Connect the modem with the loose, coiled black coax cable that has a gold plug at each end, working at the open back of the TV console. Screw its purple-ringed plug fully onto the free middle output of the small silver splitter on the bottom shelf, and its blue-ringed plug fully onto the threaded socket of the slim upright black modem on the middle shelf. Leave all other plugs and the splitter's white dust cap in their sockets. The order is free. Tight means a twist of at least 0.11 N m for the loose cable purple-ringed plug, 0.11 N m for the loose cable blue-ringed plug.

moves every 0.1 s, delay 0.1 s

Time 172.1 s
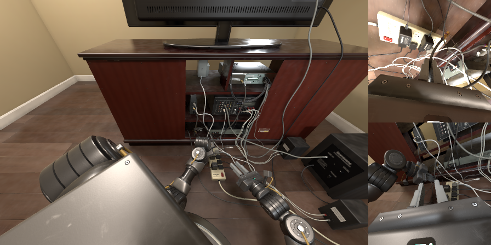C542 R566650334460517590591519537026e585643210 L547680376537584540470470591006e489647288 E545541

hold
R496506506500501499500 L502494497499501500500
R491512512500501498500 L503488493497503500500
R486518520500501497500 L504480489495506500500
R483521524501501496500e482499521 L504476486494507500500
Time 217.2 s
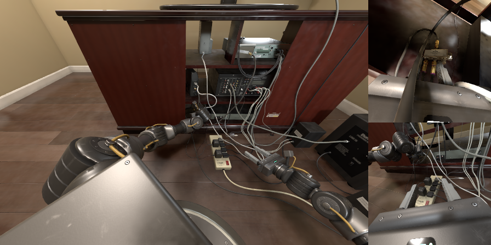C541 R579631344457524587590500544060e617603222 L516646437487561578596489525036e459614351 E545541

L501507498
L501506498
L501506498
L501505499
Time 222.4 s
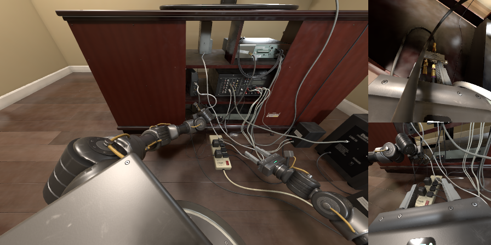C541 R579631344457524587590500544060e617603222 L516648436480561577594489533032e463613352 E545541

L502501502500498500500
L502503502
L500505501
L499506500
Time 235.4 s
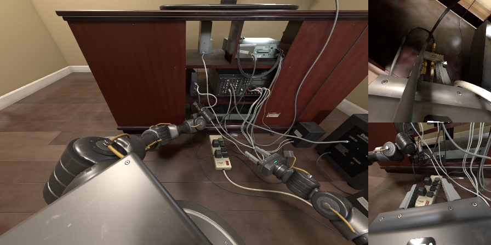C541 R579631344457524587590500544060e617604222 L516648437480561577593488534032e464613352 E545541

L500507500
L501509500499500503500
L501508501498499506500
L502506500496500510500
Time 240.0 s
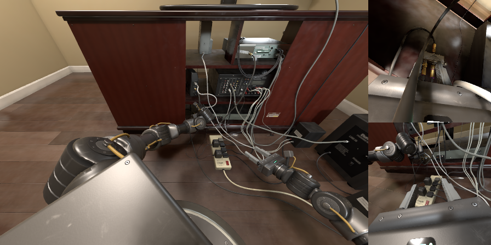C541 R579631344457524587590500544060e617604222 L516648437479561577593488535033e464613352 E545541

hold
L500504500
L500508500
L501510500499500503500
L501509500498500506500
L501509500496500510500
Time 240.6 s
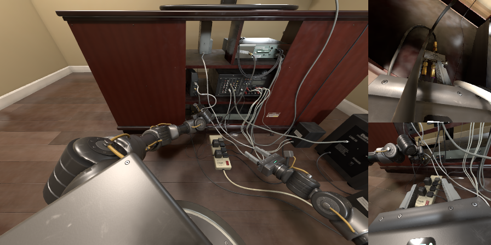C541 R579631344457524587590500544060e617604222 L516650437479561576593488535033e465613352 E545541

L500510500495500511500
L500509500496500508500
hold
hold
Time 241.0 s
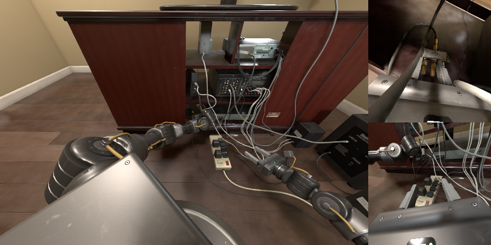C541 R579631344457524587590500544060e617604222 L517652437472561574594501535035e470611352 E545541

hold
hold
hold
hold
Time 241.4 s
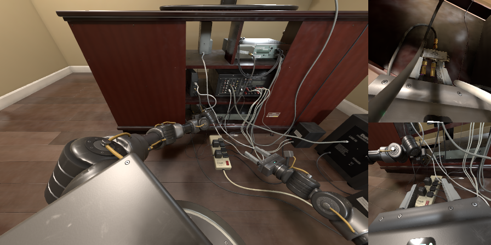C541 R579631344457524587590500544060e617604222 L517652437472561574594501535035e470611352 E545541

hold
hold
hold
hold
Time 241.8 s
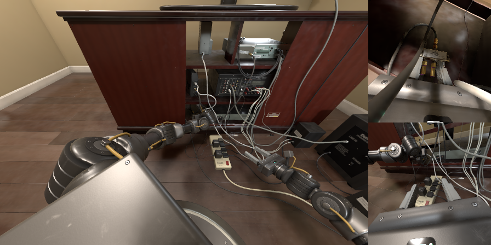C541 R579631344457524587590500544060e617604222 L517652437472561574594501535035e470611352 E545541

L499502500499500501503
L499499499500500500500
L499492499501500497500
L498485500502500493500
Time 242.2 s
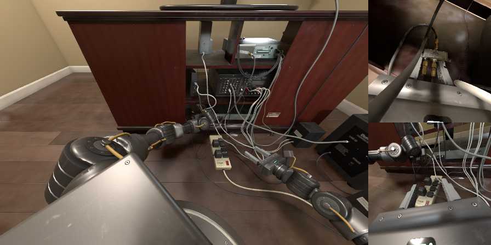C541 R579631344457524587590500544060e617604222 L516652437471561574594502535038e470611352 E545541

L498486501503500490500
L498494500504500490500
L499499499
hold
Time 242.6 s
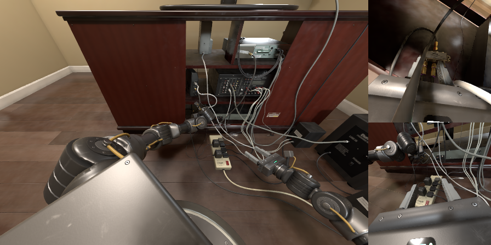C541 R579631344457524587590500544060e617604222 L516648437478561576593490535038e465612352 E545541

L500499500500500499500
L500499500500500499495
hold
hold
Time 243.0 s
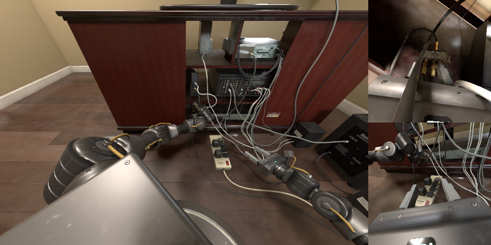C541 R579631344457524587590500544060e617604222 L516648437480561576593487535038e463613352 E545541

hold
L500500500
L501504500
L501507500500500501500
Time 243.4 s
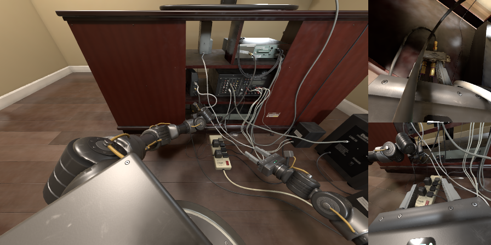C541 R579631344457524587590500544060e617604222 L516648437480561577593487535033e463613352 E545541

L501510500499500503500
L500510501498500506500
L501510501496500509500
L501508501496500511500
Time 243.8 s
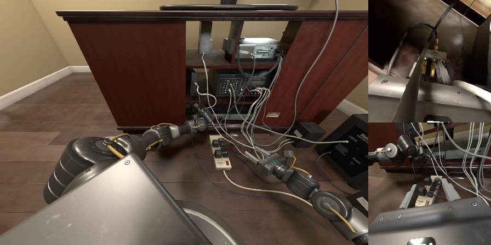C541 R579631344457524587590500544060e617604222 L516651437477561576593491535035e466613352 E545541

L501505500497500508500
L500504500498500503503
L499502499
L499498499
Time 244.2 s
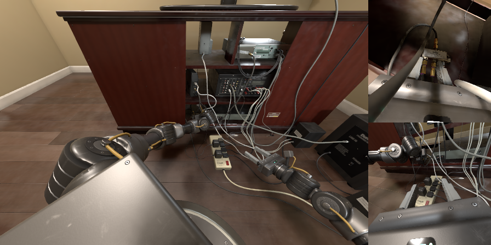C541 R579631344457524587590500544060e617604222 L516652437471561574594502535035e470611352 E545541

L499491499501500497500
L499485500503500493500
L499487500504500490500
L499494500503500490500
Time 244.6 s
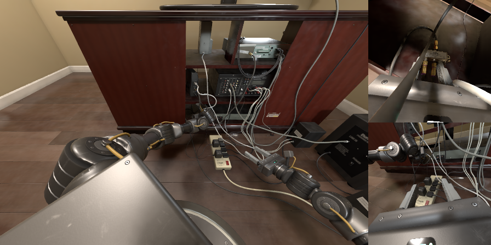C541 R579631344457524587590500544060e617604222 L516649437474561575594497535038e467611353 E545541

L499498500502500493500
hold
hold
L500499500500500500494
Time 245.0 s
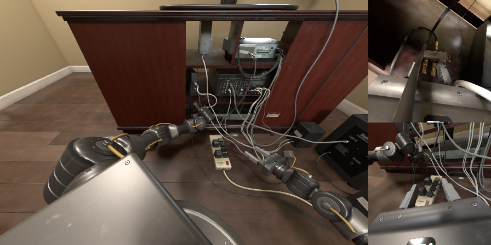C541 R579631344457524587590500544060e617604222 L516648437480561576593487535038e464613352 E545541

hold
hold
hold
L500500500
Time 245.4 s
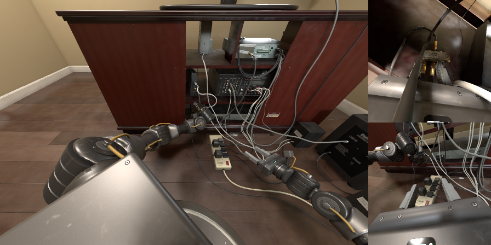C541 R579631344457524587590500544060e617604222 L516648437480561576593487535033e464613352 E545541

L500504500
L500508500500500501500
L501510500499500503500
L501510500498500506500
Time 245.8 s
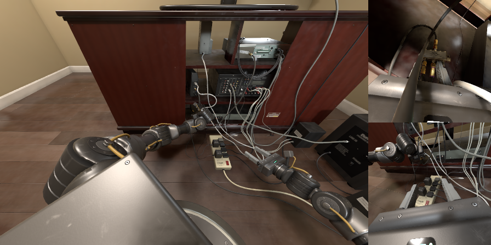C541 R579631344457524587590500544060e617604222 L516649437480561576593488535034e464613352 E545541

L501510501497500509500
L501510500496500511500
L501506500
L500504500498500503503
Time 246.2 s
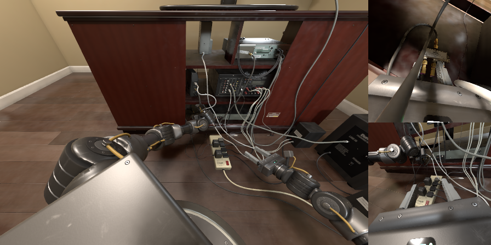C541 R579631344457524587590500544060e617604222 L516652437473561575594499535035e469612352 E545541

L500501499
L500498499
L499491499501501497500
L499485500502500493500
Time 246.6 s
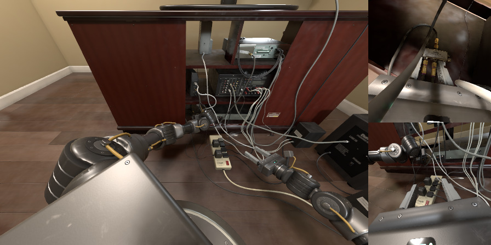C541 R579631344457524587590500544060e617604222 L516652437471561574594502535038e470611352 E545541

L498487500504500490500
L499493500504500490500
L499498500503500493500
hold
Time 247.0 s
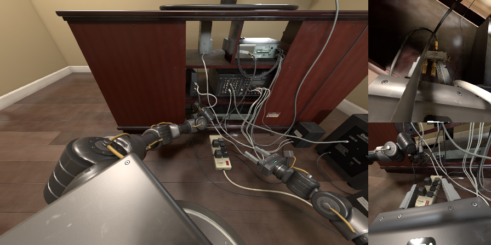C541 R579631344457524587590500544060e617604222 L516648437478561576593490534038e465613352 E545541

hold
L500499500500500500494
hold
hold
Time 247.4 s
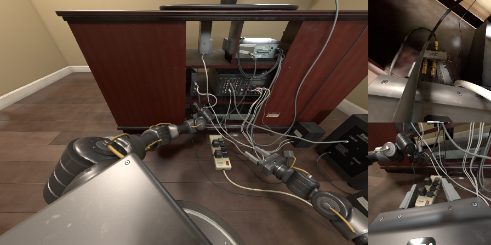C541 R579631344457524587590500544060e617604222 L516648437480561577593487535038e464613352 E545541

L500500500
hold
L500504500
L500508500
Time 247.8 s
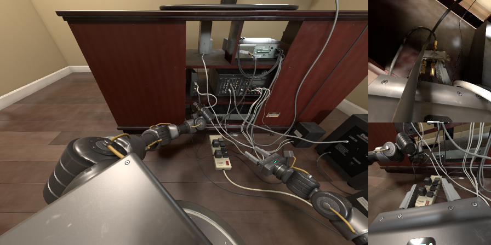C541 R579631344457524587590500544060e617604222 L516648437480561577593487534033e464613352 E545541

L501510500499500503500
L501510500497500507500
L501510501496500510500
L501510500496500510500
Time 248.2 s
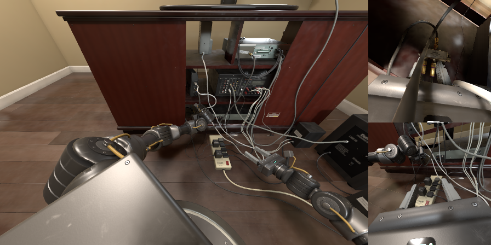C541 R579631344457524587590500544060e617604222 L516650437477561576593492535034e466613352 E545541

L501507500497500507500
L500504500498500503510
L500501500499500501503
L499498499
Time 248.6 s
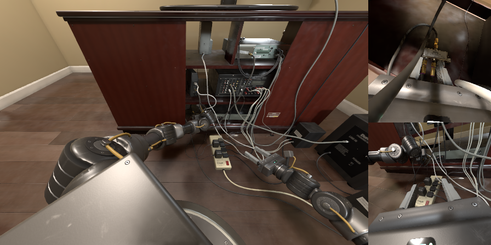C541 R579631344457524587590500544060e617604222 L516652437471561574594502535040e471611352 E545541

L499491499501500497500
L499485500502500492500
L499486500503500490500
L499493500503500490500
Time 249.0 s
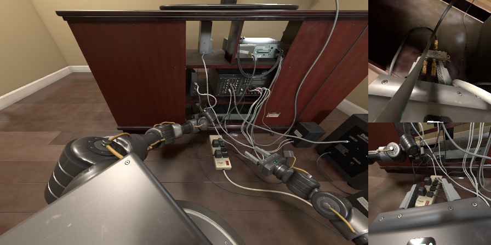C541 R579631344457524587590500544060e617604222 L516649437474561575594497535038e468611352 E545541

L499498500503500494500
L499499500502500497500
hold
L500499500500500500495
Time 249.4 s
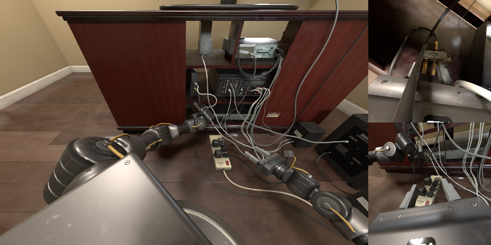C541 R579631344457524587590500544060e617604222 L516648437480561577593488535038e464613352 E545541

hold
hold
hold
L500501500
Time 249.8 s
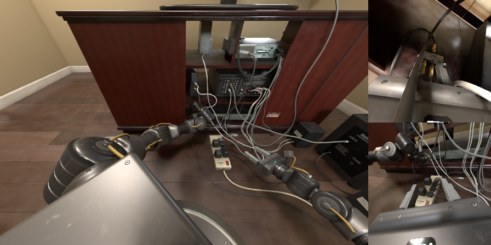C541 R579631344457524587590500544060e617604222 L516648437479561577593488535033e464613352 E545541

L500504500
L500508500
L501510500499500503500
L501509500497500506500
